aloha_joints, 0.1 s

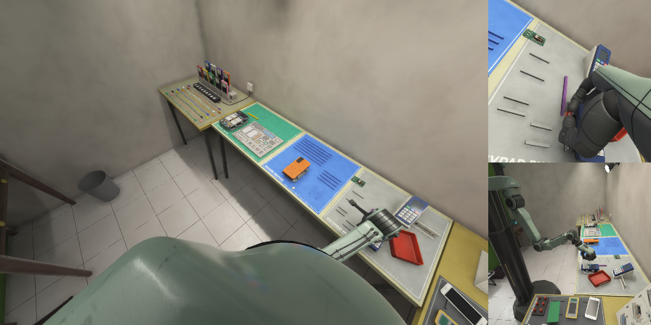R joints 23 15 102 -1 -80 2, 624 -212 52, 0 1 -100, 90 -43 0, 2, tips 23 41 128, 25 70 130, 8 54 76, -13 51 67. Torso joints 614. Base. Head 40 52. Camera 88 48 805, 47 40 -78, 64 -76 0
[0.398, 0.254, 1.783, -0.021, -1.393, 0.042, 0.02, 0.023, 0.041, 0.128, 0.025, 0.070, 0.130, 0.008, 0.054, 0.076, -0.013, 0.051, 0.067, 0.614, 0.000, 0.000, 0.000, 0.701, 0.901]

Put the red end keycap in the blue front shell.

[0.373, 0.261, 1.778, -0.137, -1.413, 0.203, 0.00, 0.023, 0.045, 0.126, 0.025, 0.067, 0.128, 0.008, 0.054, 0.076, -0.013, 0.051, 0.067, 0.614, 0.000, 0.000, 0.000, 0.700, 0.901]
